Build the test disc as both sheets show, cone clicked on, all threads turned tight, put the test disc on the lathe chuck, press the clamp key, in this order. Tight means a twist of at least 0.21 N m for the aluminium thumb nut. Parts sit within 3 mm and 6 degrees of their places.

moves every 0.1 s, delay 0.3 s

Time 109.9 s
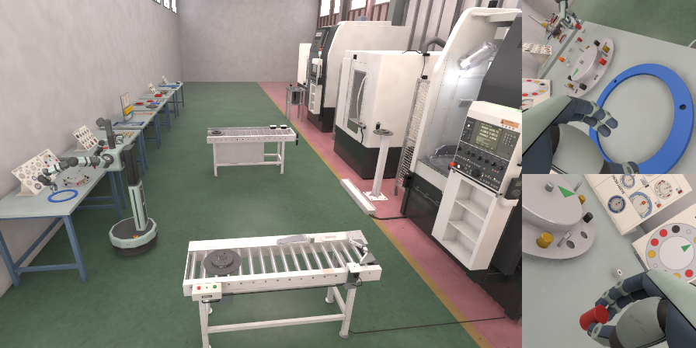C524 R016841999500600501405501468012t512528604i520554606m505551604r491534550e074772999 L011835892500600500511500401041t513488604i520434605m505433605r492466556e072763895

R490499440499497501500t502514495i498490497m499495498r500501499e459482437
R490499440500497501500t502512496i498491497m499496498r500501499e466490437
R490499440500497500500t502511497m500497499
R490499440499497500500
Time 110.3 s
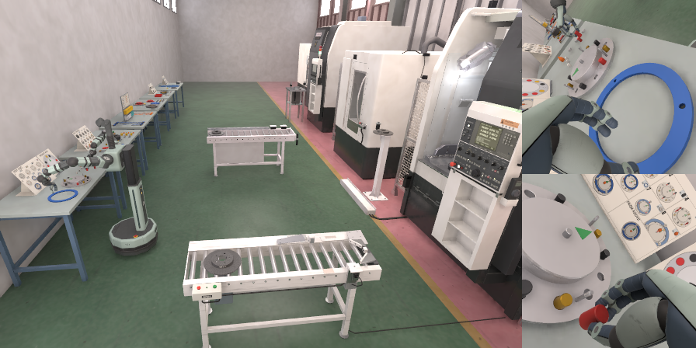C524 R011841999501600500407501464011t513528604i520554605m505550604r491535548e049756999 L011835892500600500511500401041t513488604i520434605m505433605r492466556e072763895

R490499441499497500500
R490499442500497500500
R490499442t501513496
R491502447499498501500t501515495i499490497m500496498e495514453
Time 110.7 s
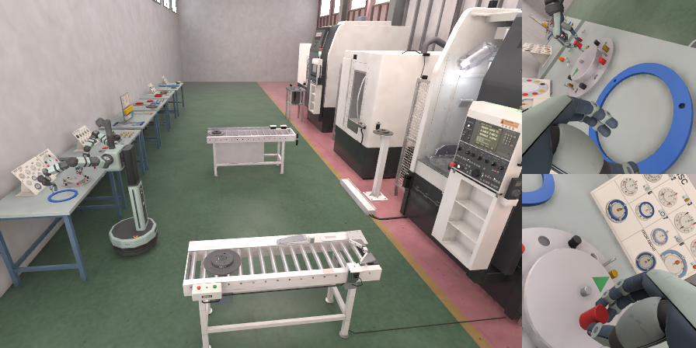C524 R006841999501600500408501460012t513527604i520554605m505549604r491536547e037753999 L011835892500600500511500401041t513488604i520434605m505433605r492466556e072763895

R493507455499497501500t501513496i499491497m500497499
R495516472t502514495i498490497m500496498
R498523486499498500500t502512496i498491497m500497499
R499522496t502511496
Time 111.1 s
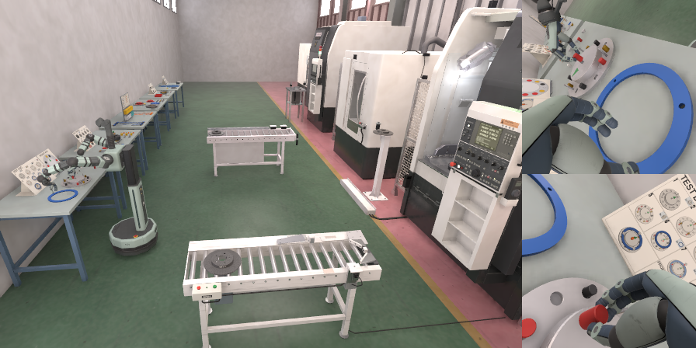C524 R002841982501600500410501457012t513528604i520554605m505550604r491536547e034756999 L011835892500600500511500401041t513488604i520434605m505433605r492466556e072763895

R500516501m500498499
R501507501500500501500
R501501501
hold
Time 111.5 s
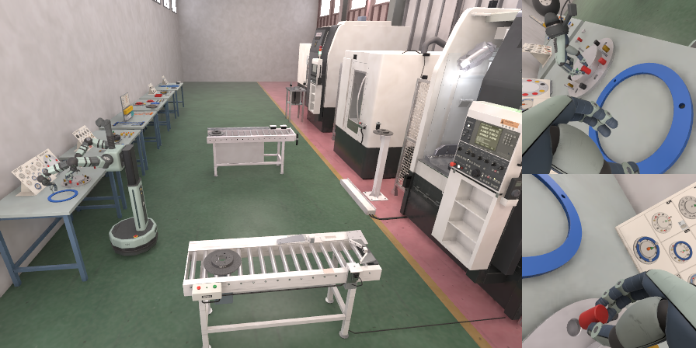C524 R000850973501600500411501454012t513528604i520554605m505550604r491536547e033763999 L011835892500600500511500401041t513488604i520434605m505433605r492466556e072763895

hold
hold
hold
R501499502
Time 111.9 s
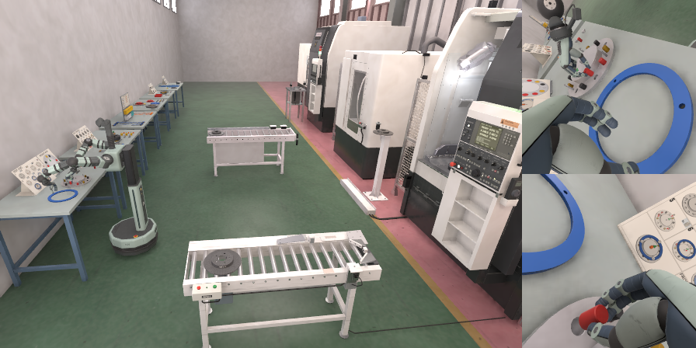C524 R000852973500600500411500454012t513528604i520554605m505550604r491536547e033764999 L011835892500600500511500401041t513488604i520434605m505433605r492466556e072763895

hold
R501499502
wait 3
R501502502
R500506503
R500509502
R500509502
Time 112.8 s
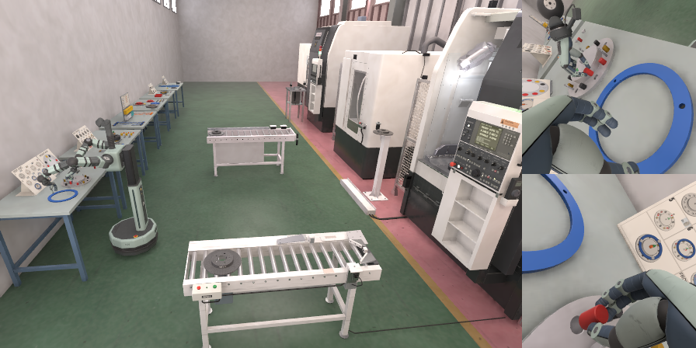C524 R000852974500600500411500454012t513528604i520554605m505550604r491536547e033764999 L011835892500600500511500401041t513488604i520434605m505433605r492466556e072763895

R500508501
R500508501
R501506501
R502504501
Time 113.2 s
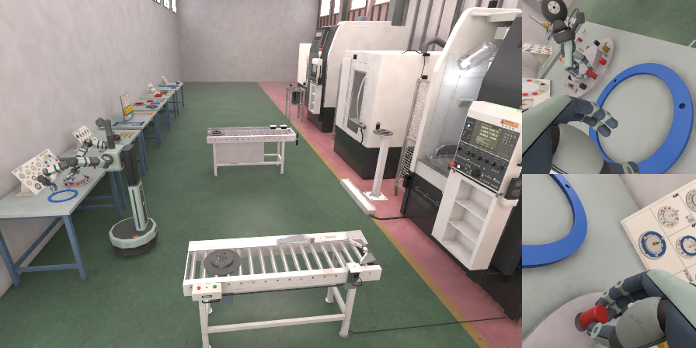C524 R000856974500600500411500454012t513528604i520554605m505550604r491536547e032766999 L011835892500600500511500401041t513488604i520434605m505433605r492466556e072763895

hold
R501500501
hold
hold
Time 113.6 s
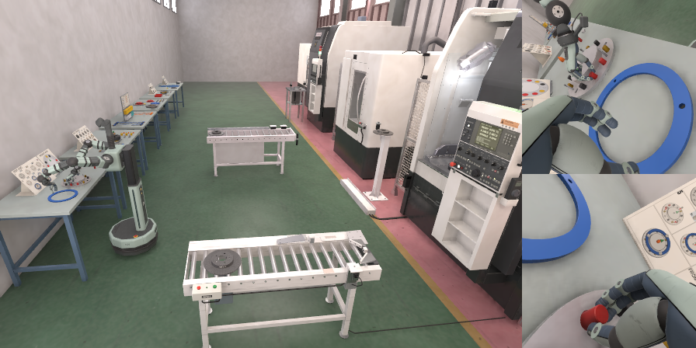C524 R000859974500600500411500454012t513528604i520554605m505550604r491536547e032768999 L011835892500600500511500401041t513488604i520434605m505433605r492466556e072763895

Rt501509498i499493498
R501500501t500503500i500498500m500499500
Rt500499500i500501500m500501500
hold
Ri500501500m500502500
R501498501t500499500i500501500
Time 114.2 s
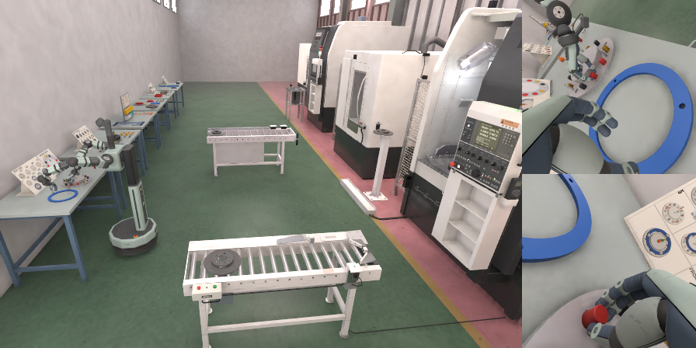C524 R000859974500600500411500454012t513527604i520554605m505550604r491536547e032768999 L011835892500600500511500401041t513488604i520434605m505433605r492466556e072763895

R501493501t500497500i500503500m500504500
R501487501t500494500i499506500m500507501r500499502
R501476502i499504500r500498505
R501467505i500501500m500505501r500498506e504481510
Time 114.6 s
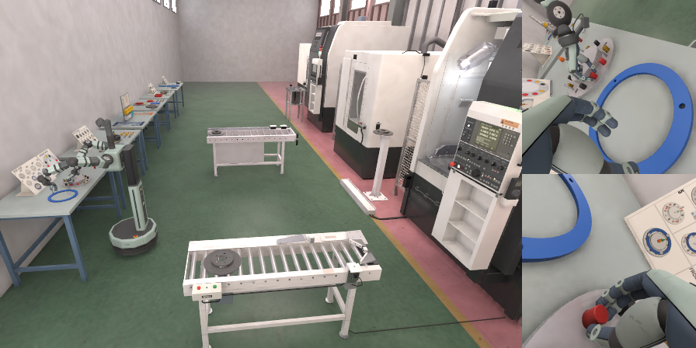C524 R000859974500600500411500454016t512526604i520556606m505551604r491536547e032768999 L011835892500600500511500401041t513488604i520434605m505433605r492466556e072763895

R501463519i500499500r500499505e503479524
R502466537500499500500r500500504
R501478553
R501492564500499500500
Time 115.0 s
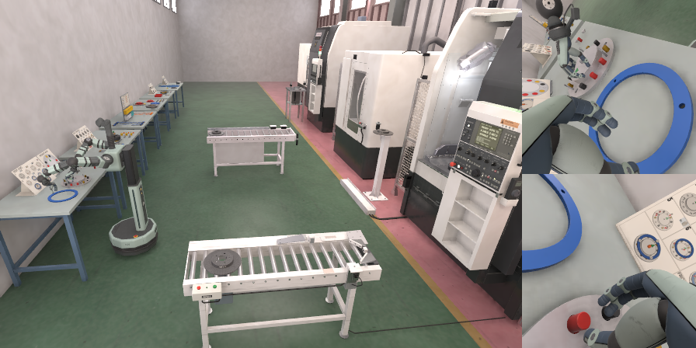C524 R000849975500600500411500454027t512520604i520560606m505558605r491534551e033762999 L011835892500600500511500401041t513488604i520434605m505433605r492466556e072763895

R501499568t500499500
R501500567500499500500
R502500567e520508566
R502499567500499499500e526513565
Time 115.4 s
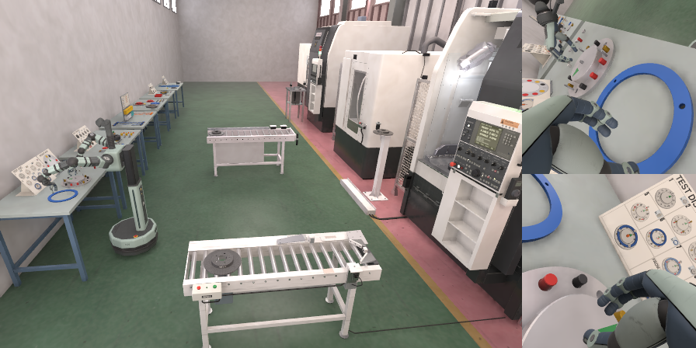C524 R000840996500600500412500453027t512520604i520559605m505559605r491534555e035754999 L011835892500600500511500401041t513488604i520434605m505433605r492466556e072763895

R502499567500498499500e532515561
R502500568e538517557
R502500568500499500500e542521551
R502500567e544526545
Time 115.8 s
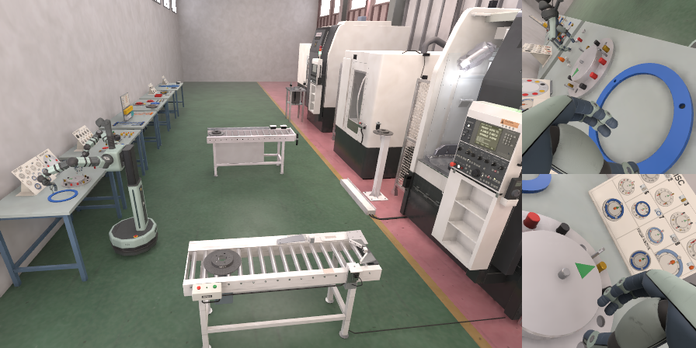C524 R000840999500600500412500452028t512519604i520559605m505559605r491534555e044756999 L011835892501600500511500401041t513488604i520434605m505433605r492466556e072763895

R501500567501499500500e543528537
R501499567e541528529
R502499567500499500500e538529522
R502500565
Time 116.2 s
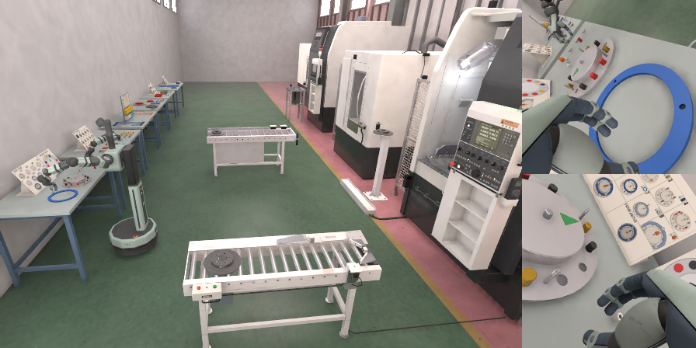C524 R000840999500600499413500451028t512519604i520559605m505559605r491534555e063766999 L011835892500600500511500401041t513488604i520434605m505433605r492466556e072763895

R502504557500499500500
R501508545
R501512527501499500500
R501514512
